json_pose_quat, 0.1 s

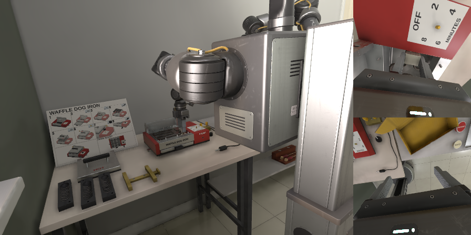R 450 -338 312, 0 0 -100, 0 -100 0, 110. L 614 15 78, 0 1 -100, -100 7 0, 35. Base. Camera -311 540 452, 85 -45 -27, -49 -87 -9
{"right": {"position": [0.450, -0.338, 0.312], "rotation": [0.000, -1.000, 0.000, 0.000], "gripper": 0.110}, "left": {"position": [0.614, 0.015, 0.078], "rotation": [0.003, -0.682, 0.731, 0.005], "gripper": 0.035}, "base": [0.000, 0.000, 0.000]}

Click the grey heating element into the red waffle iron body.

{"left": {"position": [0.614, 0.015, 0.073], "rotation": [0.004, -0.682, 0.731, 0.006], "gripper": 0.000}}
